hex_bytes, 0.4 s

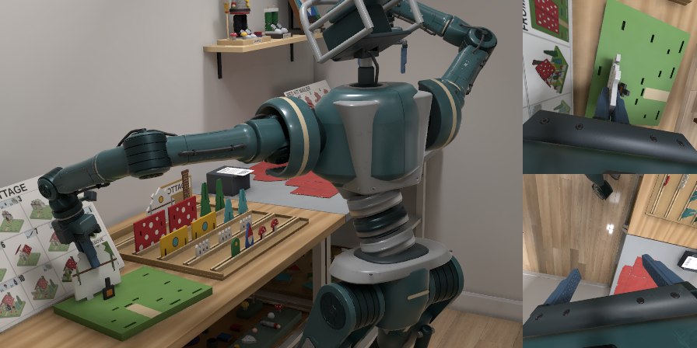R 344 252 2075, 0 100 1, -100 0 7, 110. L -415 613 1536, 28 95 11, 78 -16 -61, 6. Base. Camera 1510, -1 26 97, 100 3 0

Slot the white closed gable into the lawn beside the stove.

8008008008008008000007ED8378248D380683AFEC800800800
